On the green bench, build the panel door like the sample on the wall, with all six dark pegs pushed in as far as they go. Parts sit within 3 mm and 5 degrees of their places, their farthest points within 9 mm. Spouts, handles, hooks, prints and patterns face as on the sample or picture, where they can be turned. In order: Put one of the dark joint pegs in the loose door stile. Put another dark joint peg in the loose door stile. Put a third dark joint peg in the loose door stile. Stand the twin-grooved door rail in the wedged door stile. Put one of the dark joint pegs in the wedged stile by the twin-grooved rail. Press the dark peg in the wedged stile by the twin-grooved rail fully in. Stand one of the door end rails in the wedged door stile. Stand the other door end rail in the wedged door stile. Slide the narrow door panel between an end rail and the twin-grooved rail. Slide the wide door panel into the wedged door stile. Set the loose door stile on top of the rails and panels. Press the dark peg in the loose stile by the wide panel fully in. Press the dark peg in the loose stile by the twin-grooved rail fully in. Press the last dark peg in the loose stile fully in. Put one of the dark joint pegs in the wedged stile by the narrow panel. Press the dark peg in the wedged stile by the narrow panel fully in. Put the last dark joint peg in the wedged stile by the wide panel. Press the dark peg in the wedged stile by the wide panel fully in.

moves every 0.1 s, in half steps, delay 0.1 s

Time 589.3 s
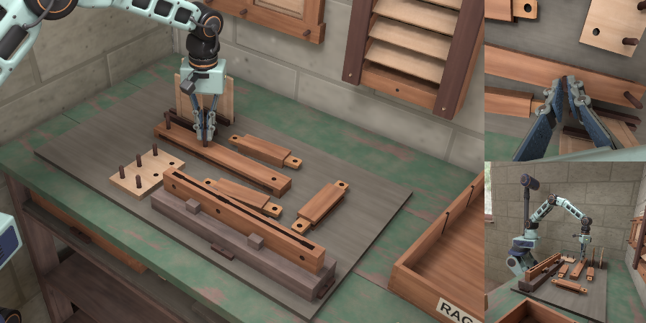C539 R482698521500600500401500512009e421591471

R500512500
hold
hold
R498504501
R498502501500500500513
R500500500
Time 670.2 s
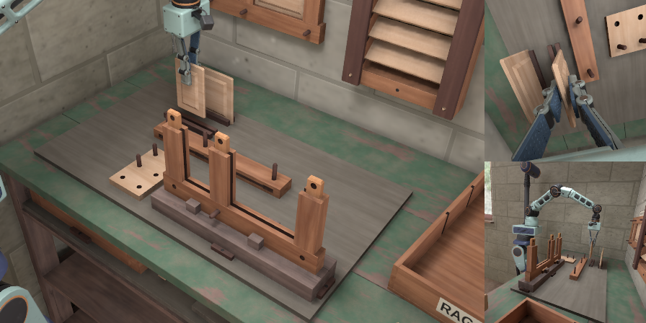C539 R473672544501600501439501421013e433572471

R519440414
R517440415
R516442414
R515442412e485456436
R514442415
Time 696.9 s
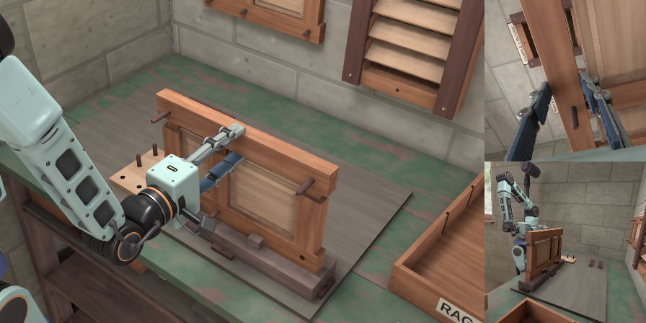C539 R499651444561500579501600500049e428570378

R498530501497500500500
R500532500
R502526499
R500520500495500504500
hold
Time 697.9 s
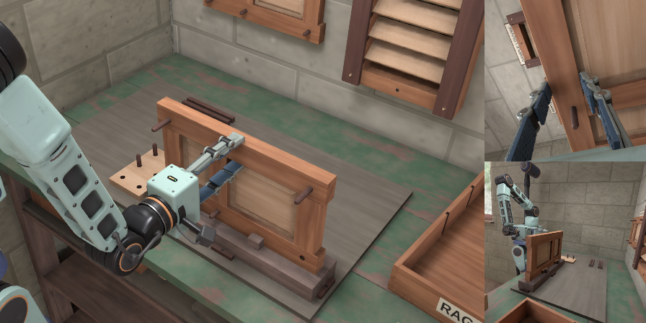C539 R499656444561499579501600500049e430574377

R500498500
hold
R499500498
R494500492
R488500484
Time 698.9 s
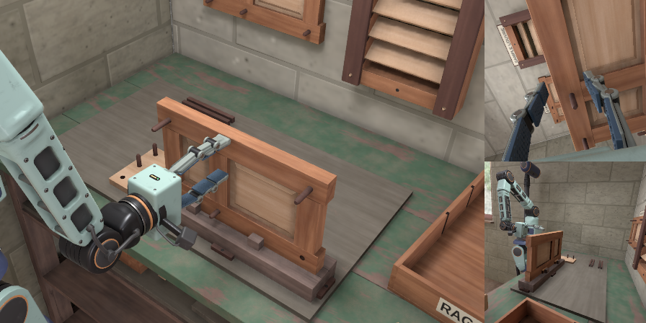C539 R490654438561514578492599489062e422561381

R466488499472500522526
R470488501473500521500
R474490503476498519500
R481494502483498514500
R489496499489500509500
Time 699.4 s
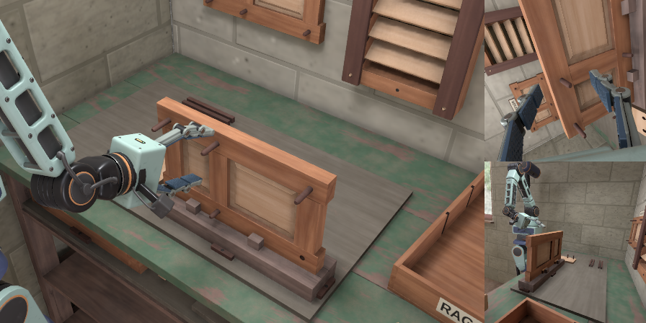C539 R482652438556542572475591466088e409543396

R494498499
R498500501498500501500
hold
R500500500
hold
B499498500
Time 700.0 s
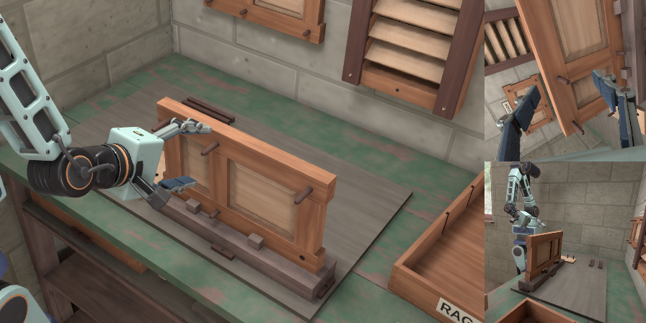C539 R482652438555545571473589464088e407541398

B496494500
B494490500
B491486500
B489482500
B487479501
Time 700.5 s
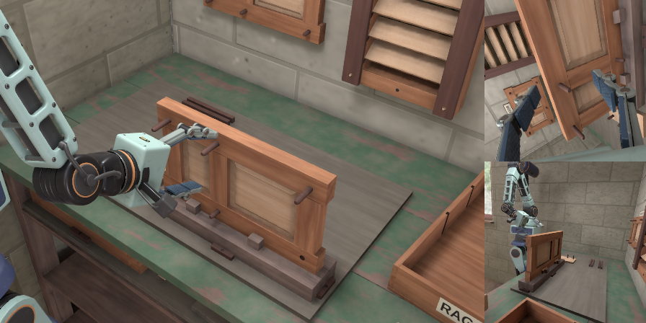C539 R486652433555545571473589464088e412541392

B485475501
B483472501
B481470500
B480468500
B479465501
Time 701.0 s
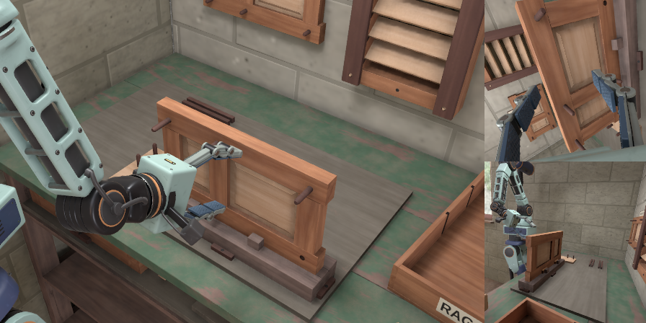C539 R497652419555545571473589464088e423541378

B478464501
B477463501
B477463501
B477462501
B477463501
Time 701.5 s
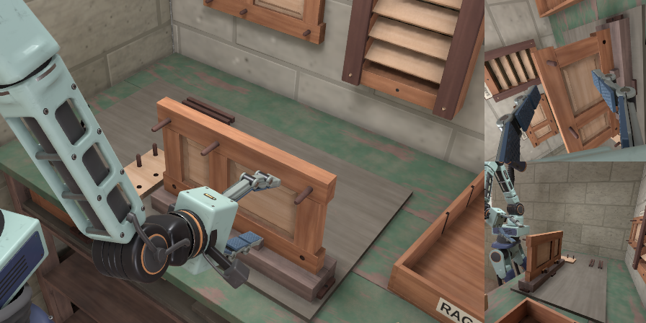C539 R513652400554545571473589464088e438541360

B477463501
B478464500
B479465500
B480468501
B482470501
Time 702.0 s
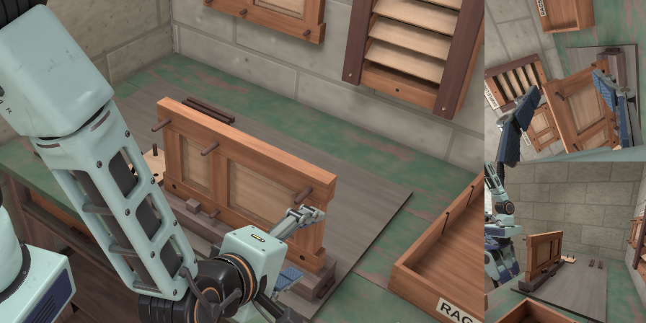C539 R526652385554545571473589464088e450541345

B484473501
B485476500
B487480500
B489483500
B492487501
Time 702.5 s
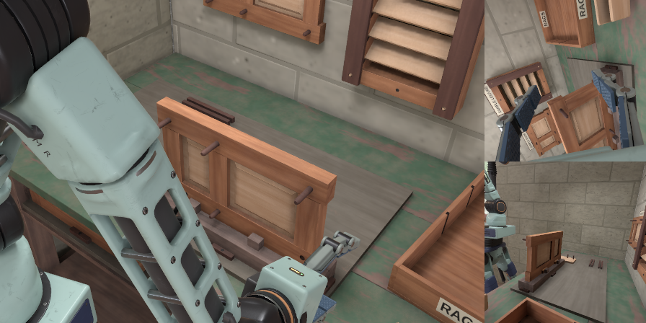C539 R536652373554545571473589464088e461541332

B495491501
B497495500
hold
hold
hold
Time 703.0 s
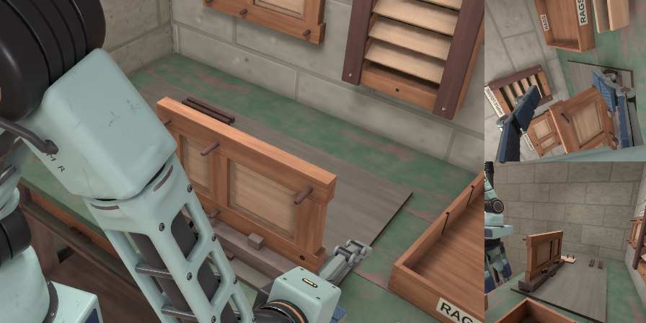C539 R538652370554545571473589464088e464541328

hold
hold
R506506505497502502500
R514514512494506505500
R526524520489512506500
R534532527485516509500
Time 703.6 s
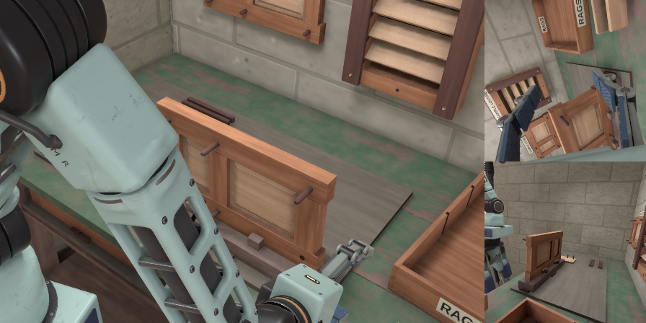C539 R540654371555548568470588462088e466541331

R540534535479520511500
R543530543474522512500
R539524548473520514500
R535514552471518515500
R530502555471516515500
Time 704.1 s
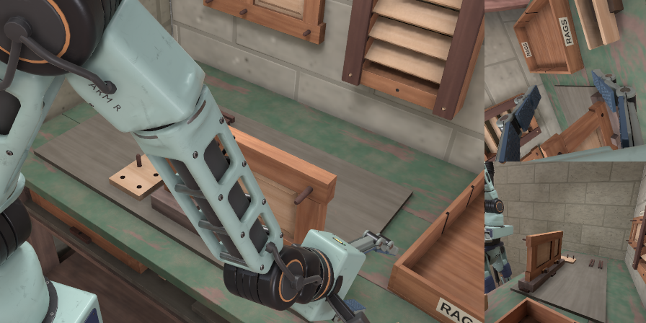C539 R550661381559565548455576453088e468539342

R522492559471514515500
R516482561469510516500
R510474558471508515500
R500468556474504515500e496498528
R493462556476500518500e504502515
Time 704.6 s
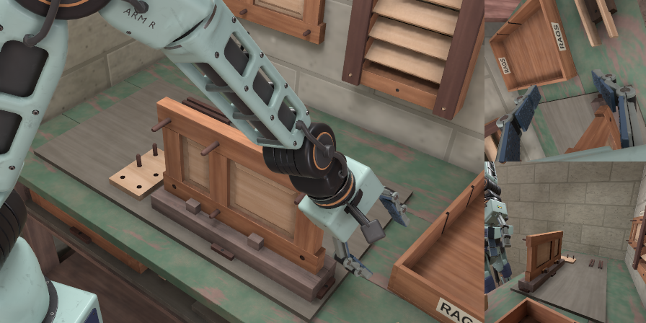C539 R556659397552583521439553441088e466536358

R483460553479498521500
R472460552480494523500
R461460550482492526500
R453462547486490528500
R444470538489488531500
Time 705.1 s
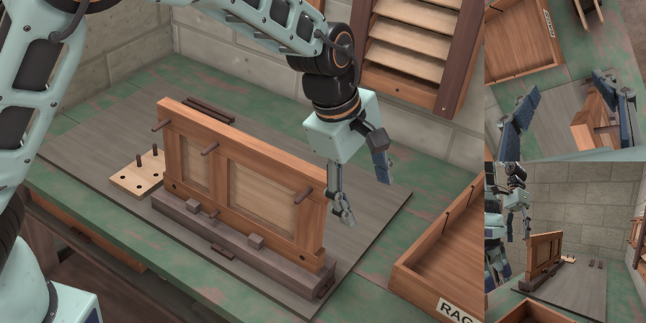C539 R549646414531595504433524430088e468538363

R437478533492488532500
R438484525495488529500
R447492516498490527500
R462498509500492520500
R475502504500496513500
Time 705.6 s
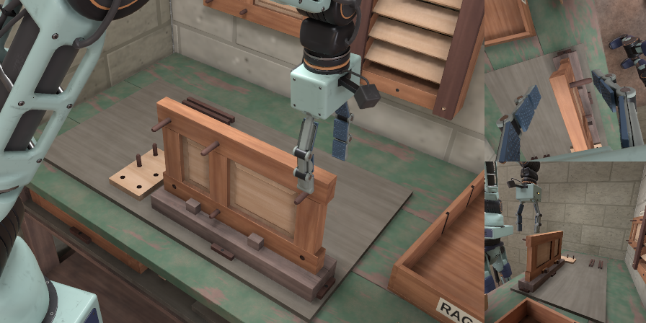C539 R534641421506600500437504422088e472540364

R487502503499498506500
hold
hold
R502500499
R502502499
R500512500
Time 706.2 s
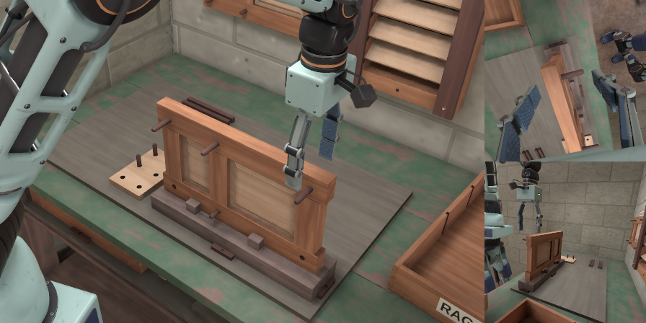C539 R531642422501600500439500421088e473541364

R500528500
R500546500501500502500
R500554500501500502490
R500546500
R500528503500502500460
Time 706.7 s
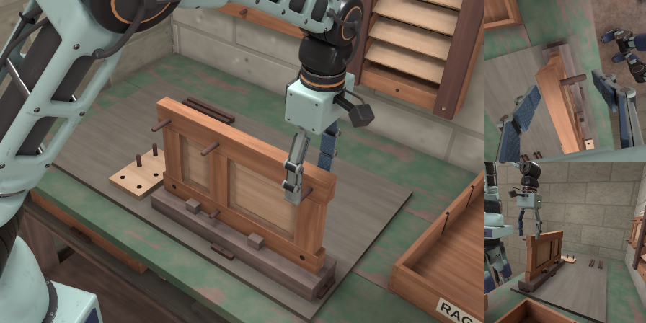C539 R531651422500600500439500421087e476543364

R502512506500502497460
R506502508500502497460
R505502506500502500460
R504502505500500503460
R502502503500500503460
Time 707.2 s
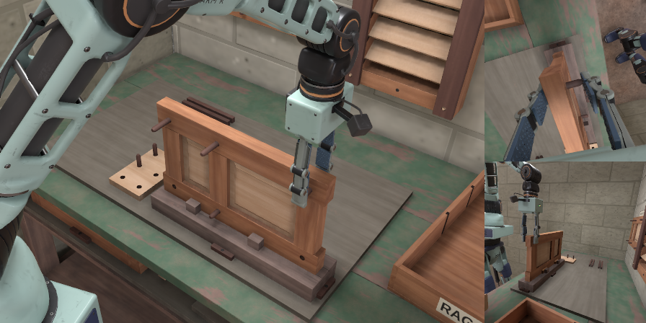C539 R532654423501600501438502422052e478544366

R501502502500500500460
R500502500500500500460
hold
hold
R500502500500502500515
hold
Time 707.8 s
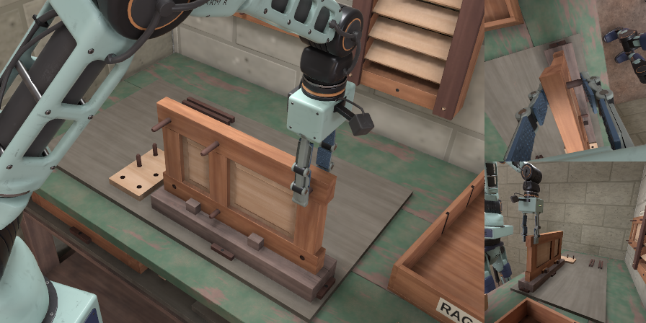C539 R532654424501600501438501422052e478545366

hold
hold
R500498500
R500492500
R498482501e497498492
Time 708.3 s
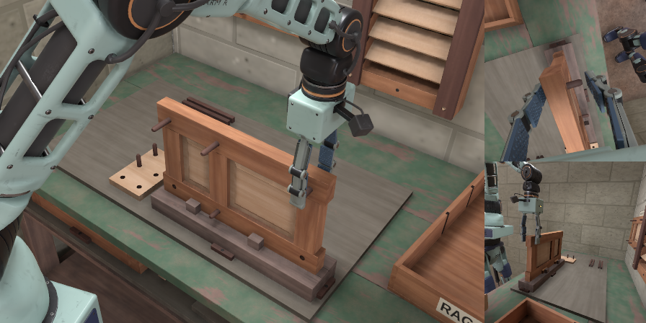C539 R532654424501600501437501422067e478545366

R497466502
R494454505500498500500
R479454519
R463462531500498500500
R446472544
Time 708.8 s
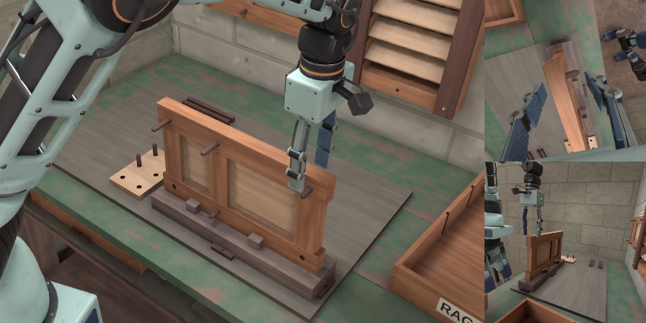C539 R529644426501600501438501421067e473541366

R432482552499496498500
R424490559
R418492558498498501521
R419494555
R417498553
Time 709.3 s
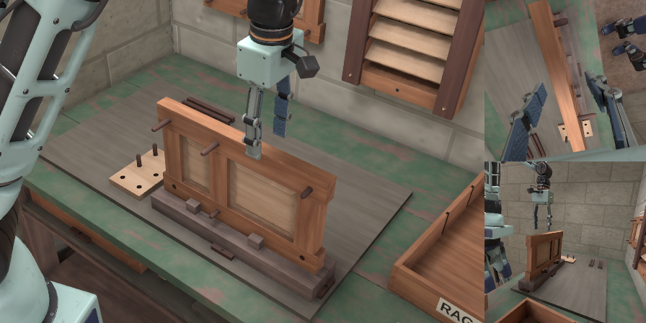C539 R511640440502600500440501420067e466538371

R425506547501502502500
R435510540
R452508527501502502500
R471506518e502502506
R486504508
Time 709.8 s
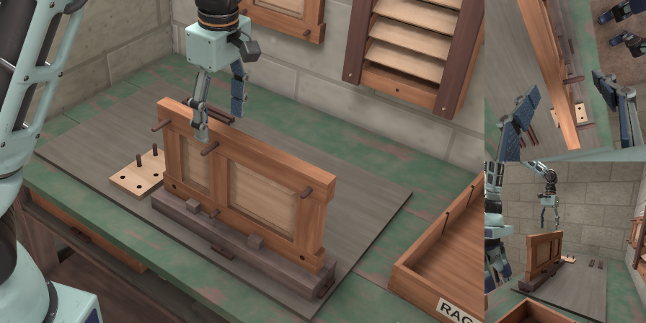C539 R493641451501600500439501421088e462537376

hold
hold
hold
R500514500
R500528503
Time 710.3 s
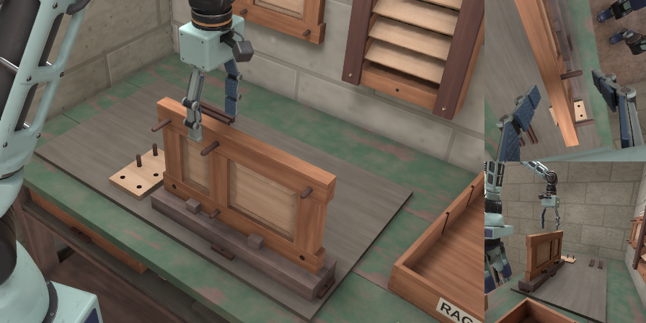C539 R491643452501600501439501421088e463538377

R500546503
R500554503500502500488
R501546502
R501528502500500500460
R502512503500500500460
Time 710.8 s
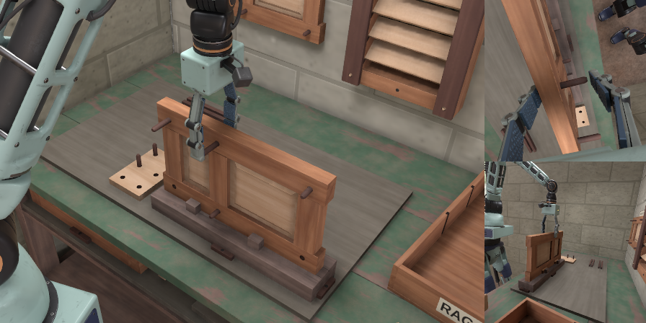C539 R491654453500600500438501421070e467541381

R505502506502500499460
R505502506500500500460
R502502503498500501460
R501502502498500501460
R501502502500500500460
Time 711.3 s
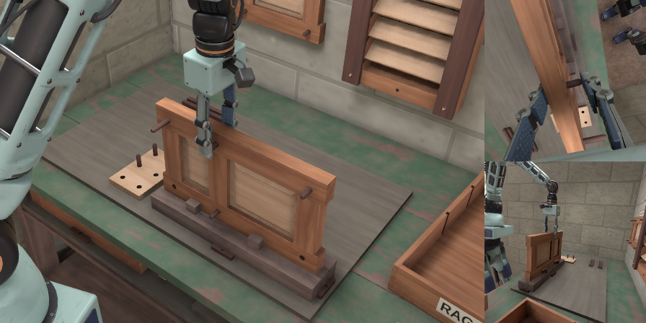C539 R492654455501600501438502421052e468541381

R501502502500500500460
hold
R500502500500500500515
R500502500
hold
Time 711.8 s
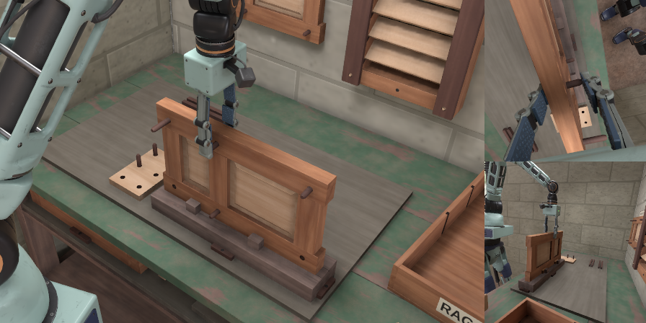C539 R492654455501600501438501421062e468542381

hold
R500498500
R500490500
R498478501
R495462504
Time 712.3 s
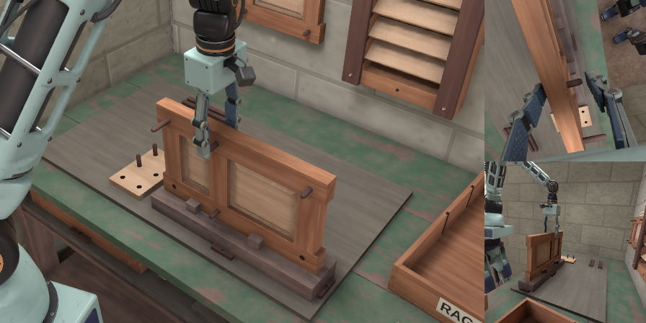C539 R492652455501600501438502421067e467541381

R490452507
R476454518
R457460533
R439474545
R427488549
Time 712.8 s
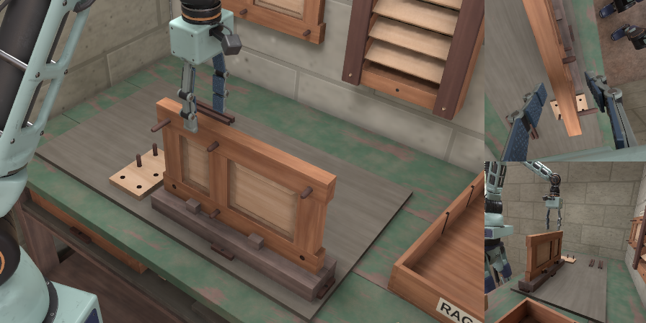C539 R485641460501600501438502421067e463539381

R427498546
R432502540498500501521e498508530
R451506528
R469508516
R485504507
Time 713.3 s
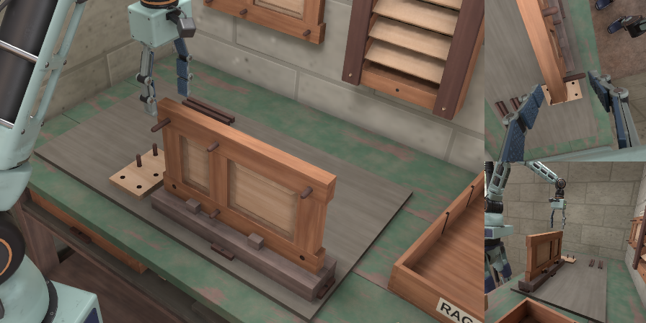C539 R468641471501600500438501421083e460540389

hold
hold
hold
hold
hold
R500514500
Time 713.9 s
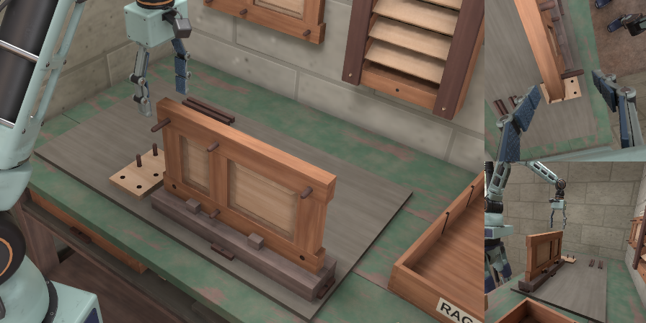C539 R467642471501600500438501421088e460540389

R500528500
R500546500
R500556500501500502491
R500546500
R501528502500500500460
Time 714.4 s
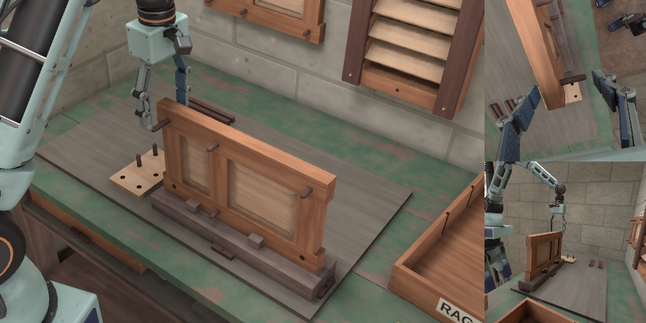C539 R467651471500600501438501421086e462543392

R502512506500498500460
R507502510500498500460
R507500510500500500460
R506500508498500501460
R502502503498500501460
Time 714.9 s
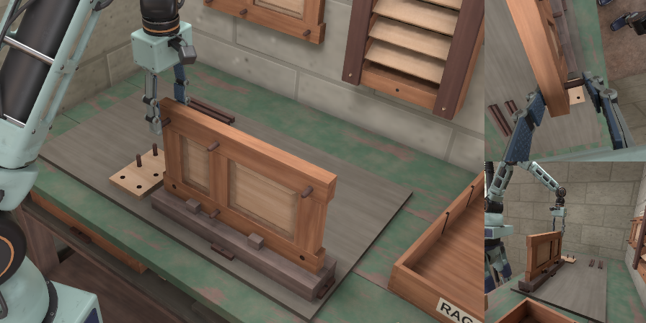C539 R468654473500600501439501421052e464545395

R501502502498500501460
R500502500500500500460
R500502500500500500460
hold
R500502500498500501515
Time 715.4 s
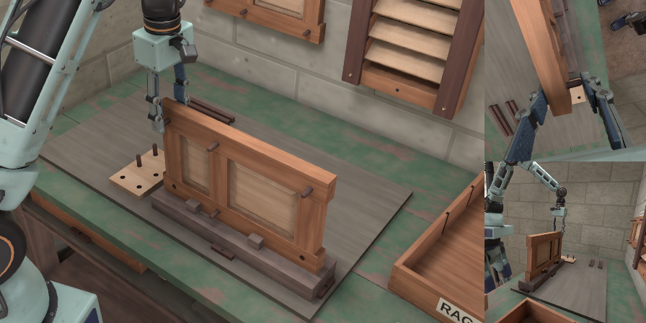C539 R468654473500600501439501421052e464545395

hold
hold
hold
R500498500
R500490500
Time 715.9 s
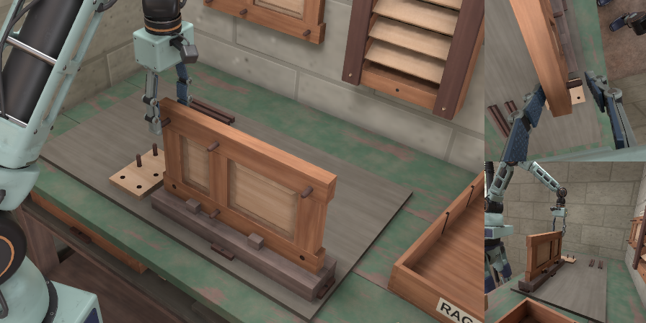C539 R468654473500600500439500421067e464545395

R500478500
R498460501
R496446505500498500500
R488450517501496502500
R476466531502494503500
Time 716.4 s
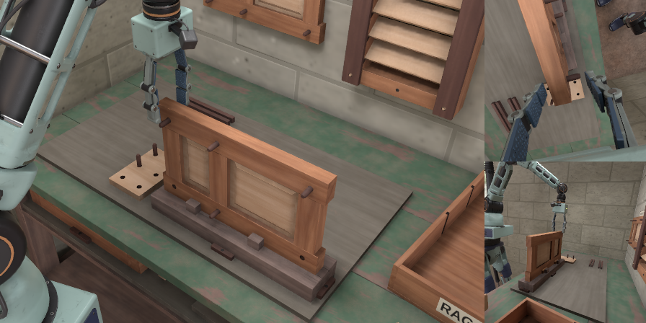C539 R468646474500600501439500421067e462543393

R462494549502488506500
R455520563502484506500
R454544571502480506500
R455558570502478506460e520560568
R460572563502478503460
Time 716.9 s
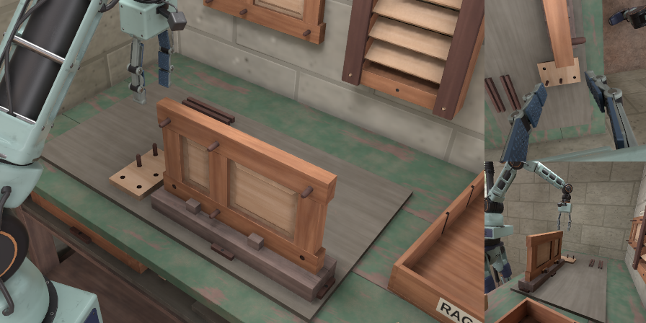C539 R458646488495600502449499414067e464549403

R467580553501478502460
R471588545502476499464
R477594535502478496500
R478598527502478496500
R480598520502478493500
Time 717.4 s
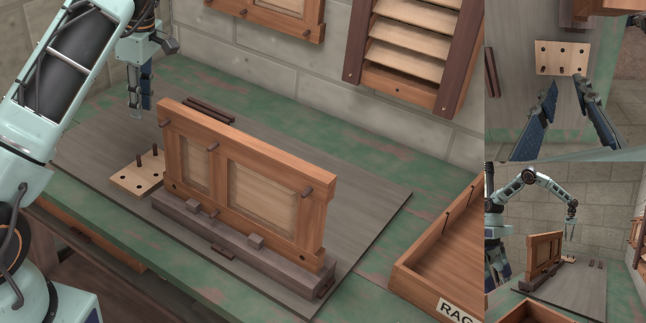C539 R449671502494600500471498404025e464570424

R483592513502482493500
R485580509502484493500
R489556506502490496500
R492536503502494496500
R496516501
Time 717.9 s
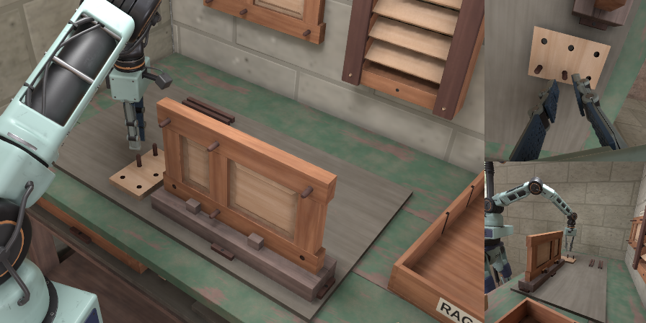C539 R445692506499600500485500401025e461579431

hold
hold
hold
R500510500
R500524500
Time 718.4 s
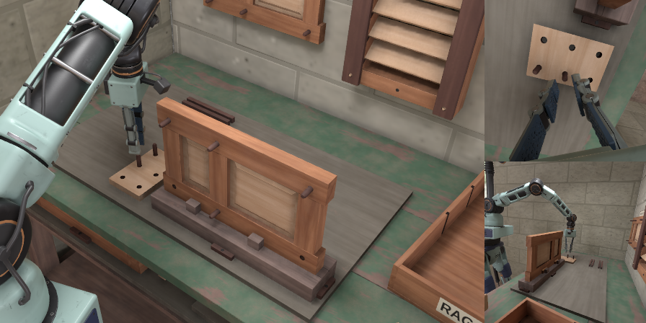C539 R444694506500600501486501401025e460580432

R501538502
R501544502500498500500e504530512
R498536501e505526509
R500522500
R500508500
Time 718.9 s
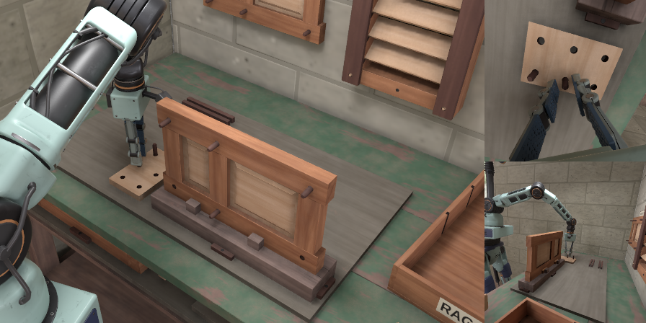C539 R444703506500600500487500401025e461586434

R500502500
hold
R500500500500500500475
hold
hold
hold
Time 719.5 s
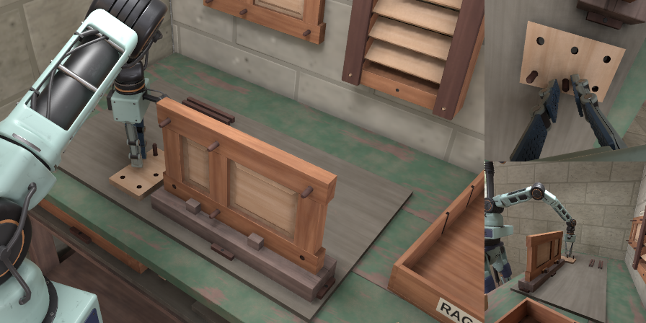C539 R444704506500600501487501401018e461587434

hold
hold
hold
hold
R500494500
R499486498
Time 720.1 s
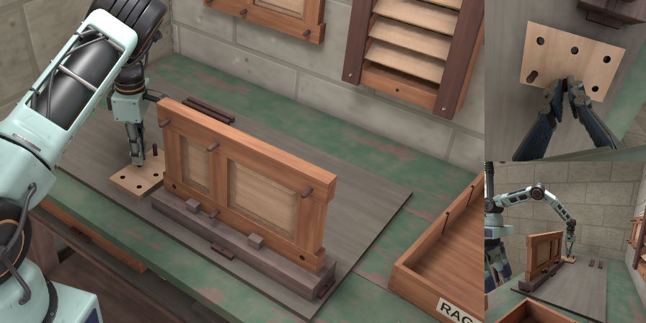C539 R444704506500600501487501401009e461587434

R499470498499500498500
R499458498500500497500
R495456494503496490500
R493466485504494482500
R489482479505492474500
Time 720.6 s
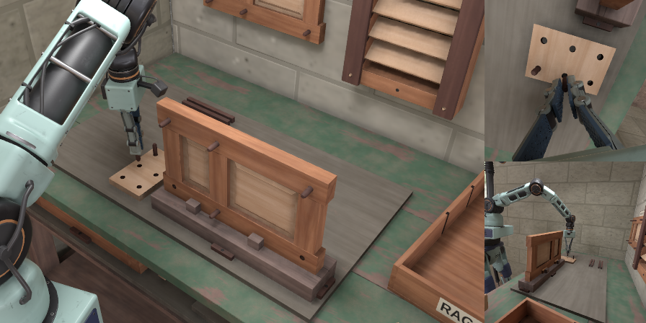C539 R443694504507600503489503401009e457577431

R486494475506490468500
R485500471509488465500
R485502471509488465500
R486502468509488465500
R487502467510488464500e423482501
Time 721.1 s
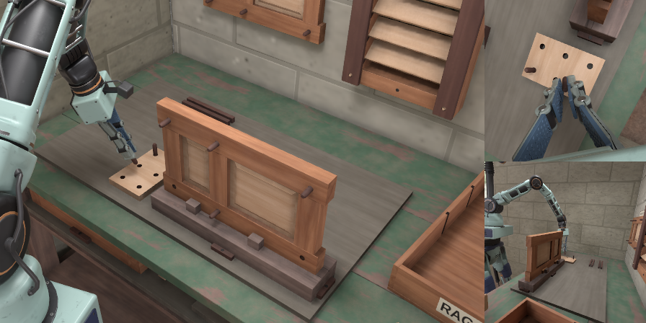C539 R439694496537592513503513401009e437567431

R488500469512488466500
R488500469512488466500
R489500466512488466500
R492500466513486467500
R496500465513486467500
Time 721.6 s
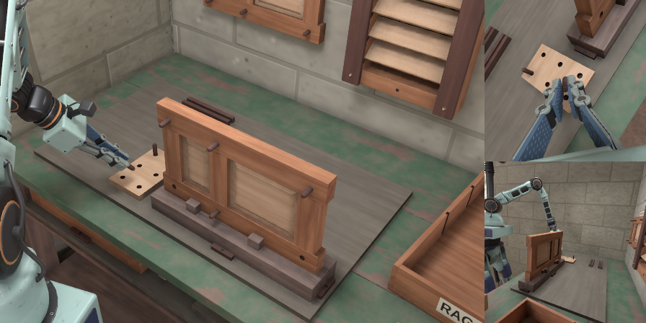C539 R436694487561574529520521404009e416566431

R498500464513486467500
R499502463513484467500
R502502463513484467500
R508502464513484467500
R510504464511482469500
